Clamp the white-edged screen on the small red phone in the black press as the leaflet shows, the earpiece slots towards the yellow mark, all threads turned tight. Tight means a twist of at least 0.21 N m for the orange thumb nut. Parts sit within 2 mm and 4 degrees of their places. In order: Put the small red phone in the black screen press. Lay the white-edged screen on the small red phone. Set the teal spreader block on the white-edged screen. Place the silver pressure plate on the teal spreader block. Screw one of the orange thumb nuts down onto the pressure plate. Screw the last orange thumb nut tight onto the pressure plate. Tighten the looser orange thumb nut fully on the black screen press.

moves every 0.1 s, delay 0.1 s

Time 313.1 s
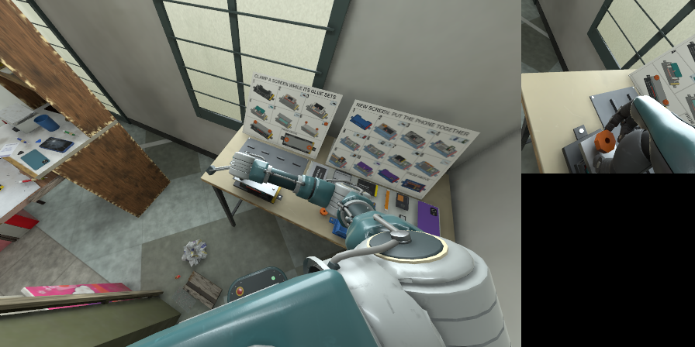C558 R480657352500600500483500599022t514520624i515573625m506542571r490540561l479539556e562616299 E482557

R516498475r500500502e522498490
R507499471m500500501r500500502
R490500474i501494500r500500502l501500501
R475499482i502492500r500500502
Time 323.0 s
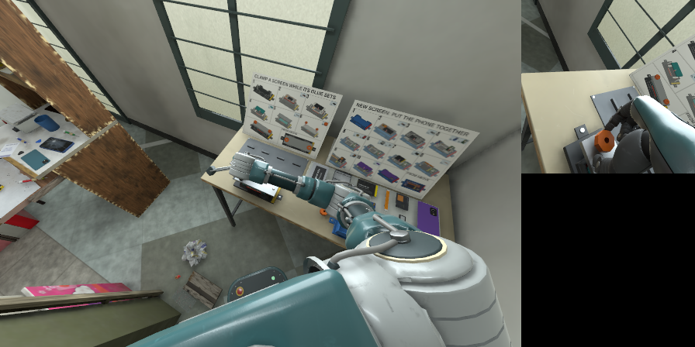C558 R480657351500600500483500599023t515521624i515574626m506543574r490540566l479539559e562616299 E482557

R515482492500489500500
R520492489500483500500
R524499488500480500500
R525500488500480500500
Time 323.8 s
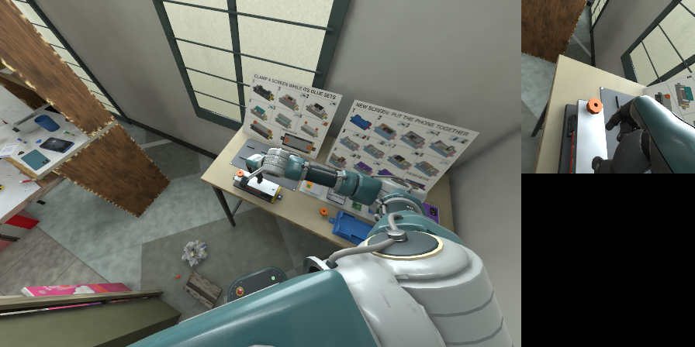C558 R496652344500600500440500580027t515518624i515576626m506543574r490540566l479539559e587603296 E482557

R525500487500481500500
R524500487499481500500
R524499488499480501500
R524499489500480501500
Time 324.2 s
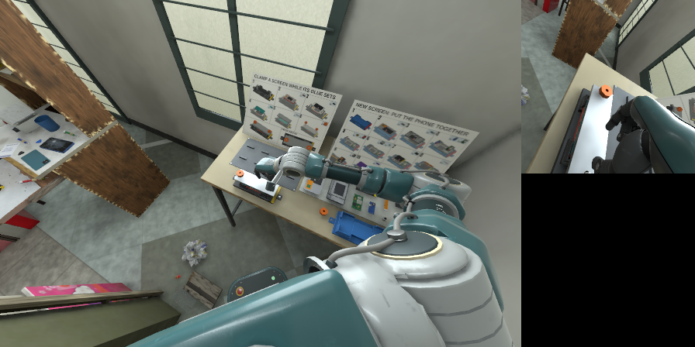C558 R506652340501600500420501560027t515518624i515576626m506543574r490540566l479539559e599592293 E482557

R525500489500480500500
R524500488500480500500
R524499488500480500500
R524500488500480500500
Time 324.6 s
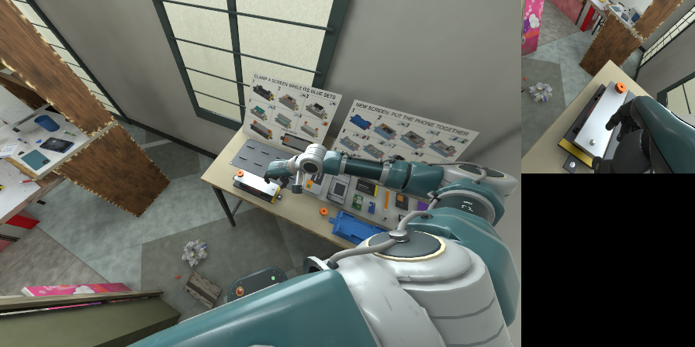C558 R517652335500600500406500535027t515518624i515576626m506543574r490540566l479539559e607580291 E482557

R524500488499480500500
R524500487499480500500
R524499487500480500500
R523499488500480500500
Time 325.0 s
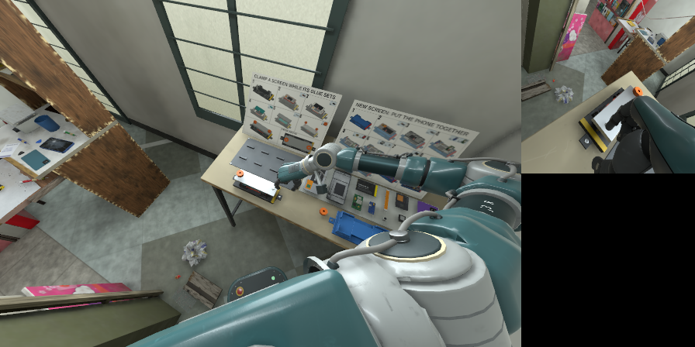C558 R527652331500600500400500507027t515518624i515576626m506543574r490540566l479539559e611573288 E482557

R523500488500480500500
R523500488500479500500
R524500488500479500500
R524500488499480500500
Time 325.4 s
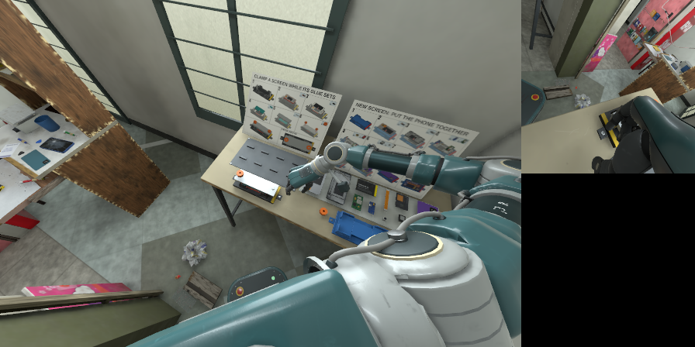C558 R537652327500600501402500479027t515518624i515576626m506543574r490540566l479539559e613569286 E482557

R524500488499480500500
R524499488500480500500
R524500488500480500500
R524502488500480499500
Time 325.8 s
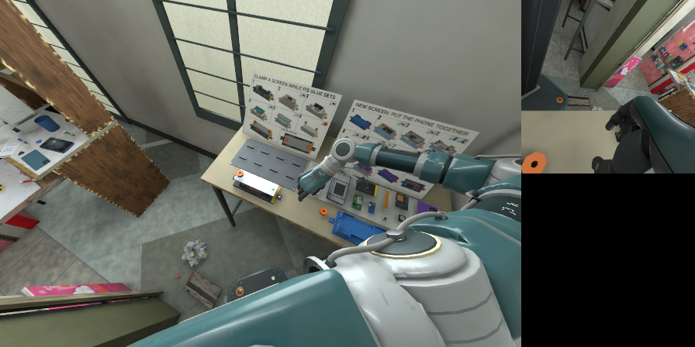C558 R547652322499600500412499452027t515518624i515576626m506543574r490540566l479539559e614566284 E482557

R524506488500481499500
R526511488500482499500
R526518487500486500500
R525523487500489500500
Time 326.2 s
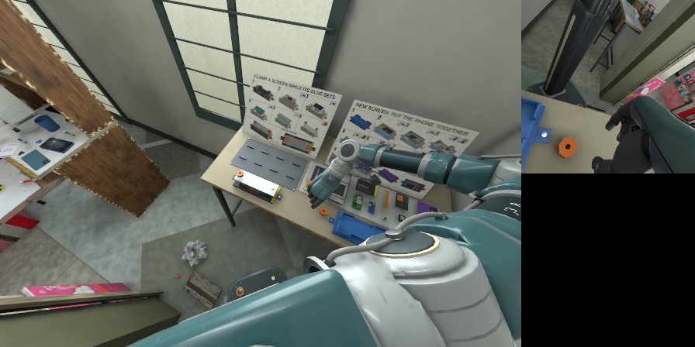C558 R558655318500600500428500431027t515518624i515576626m506543574r490540566l479539559e615565283 E482557

R520522489500492500500
R515518492500494499500
R508510495500497499500
hold
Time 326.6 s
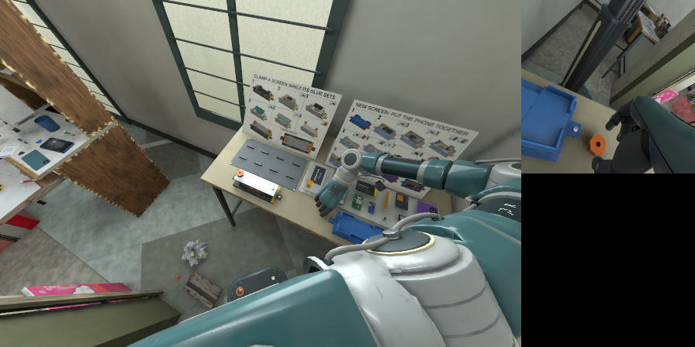C558 R565664314500600500436500423027t515518624i515576626m506543574r490540566l479539559e615567283 E482557

hold
hold
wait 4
R498502500500506500500
R497505500500511500500
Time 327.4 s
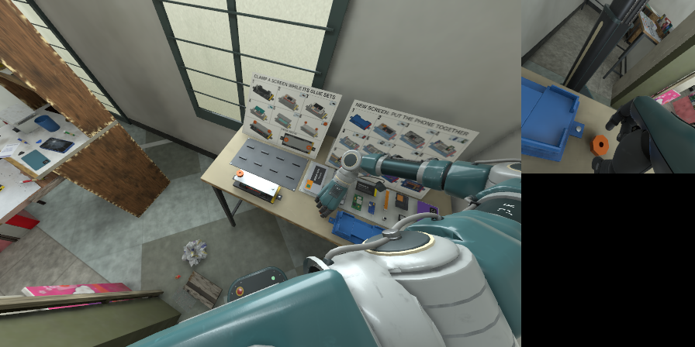C558 R566664314500600500436500423027t515518624i515576626m506543574r490540566l479539559e615567283 E482557

R497509499500511500500
R498511499500507500500
R498511499
R498509499
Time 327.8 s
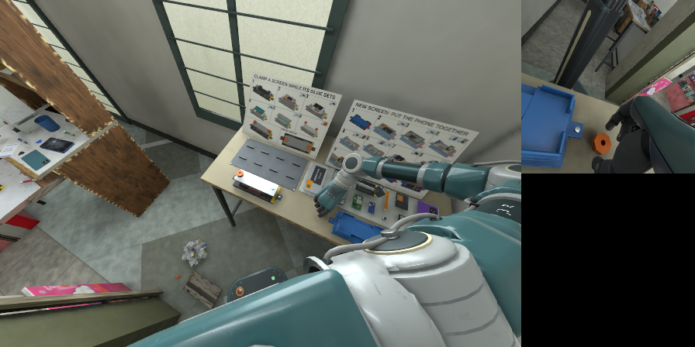C558 R565667315500600500426500432027t515518624i515576626m506543574r490540566l479539559e615568283 E482557

R499505499
hold
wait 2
Rt500506500i500493500
Rt500512500i500488500
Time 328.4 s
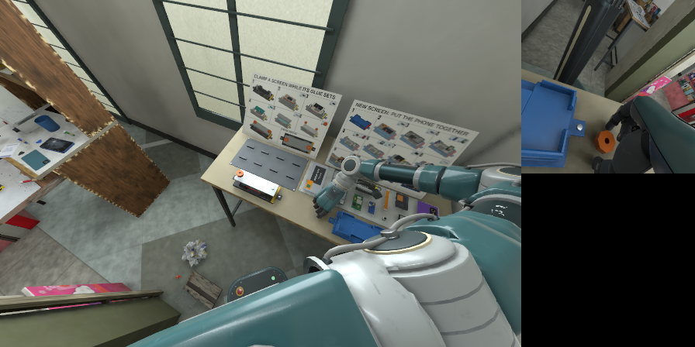C558 R565670315500600500426500433027t515518624i515576626m506543574r490540566l479539559e614570283 E482557

Rt500512500i500488500
Rt500504500
Rt501502499i501493498
Rt501510497i502486496m500500498r500501498l500500499
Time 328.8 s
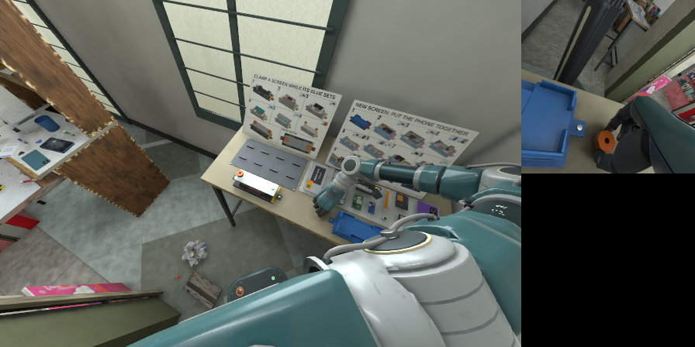C558 R565670315500600500426500433014t515526625i515567627m506543574r490540566l479539559e614570283 E482557

Rt502520494i503480493m500500497r500500497l500500497
Rt502523493i503480493m500500497
Rt502523493i504479492m500500497r500500497
Rm500500497r500500497l501501498
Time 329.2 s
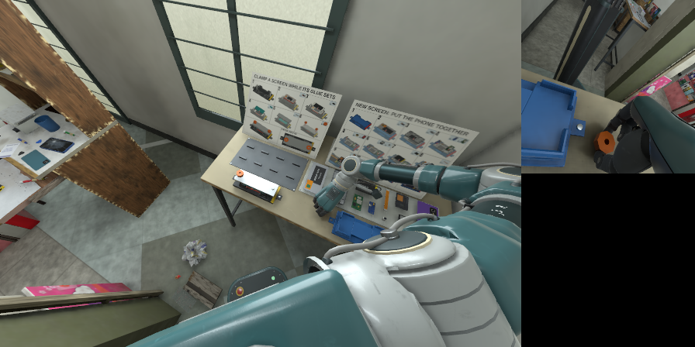C558 R565670315500600500426500433013t515526624i515565625m506543571r490540563l479539557e614570283 E482557

Rm500500497l501501498
R499497499i502479493m500500497r500500497l501501498
R499489499500501500500m500500497l500500498
R497477500500502500500
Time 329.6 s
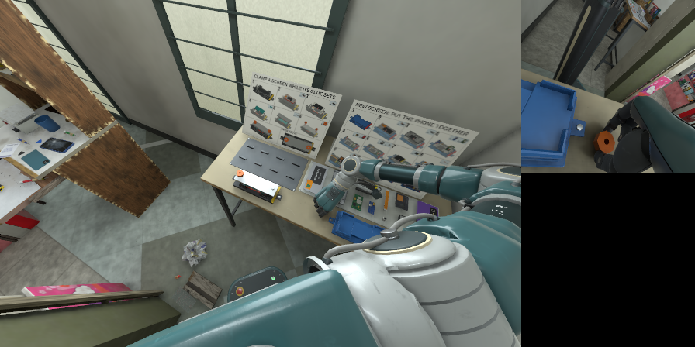C558 R565670315500600500426500433013t515526624i516564625m507544568r490540560l479540555e614570283 E482557

R493467502501505500500m500500497r500501498l500500498
R485461504500508500500
R478466507500512500500
R473479509500516500500m500501498r499501499l500501499
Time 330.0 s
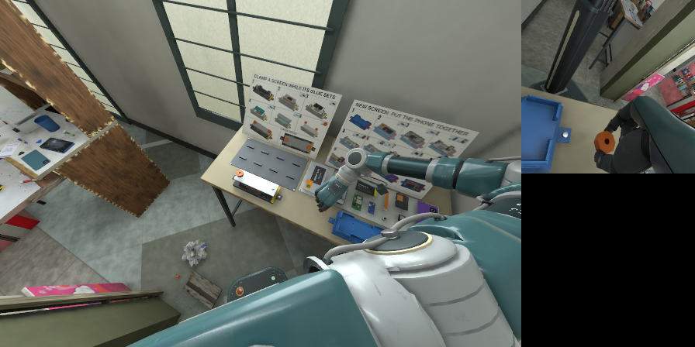C558 R562658316500600500422500438013t515526624i515565626m507544564r490541558l479540552e616562281 E482557

R469491511500518500500
R465497512500519500500
R463499512500519500500m500501500r500501499l500501499
R463500512500519500500
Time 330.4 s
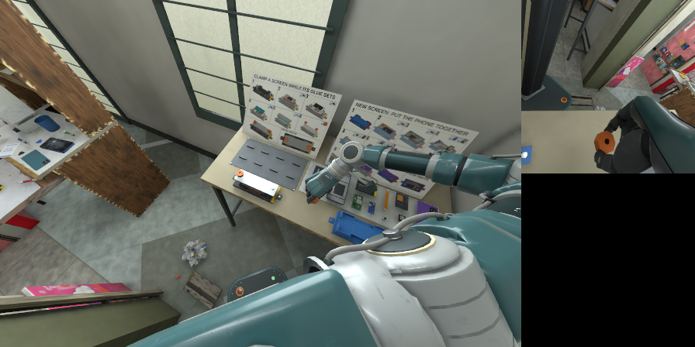C558 R550652321500600500409500458013t515526624i515565626m507545563r490542557l478541551e616563282 E482557

R463500513501519500500e494512509
R463499513501519500500
R462499513501519500500
R463500512500519500500
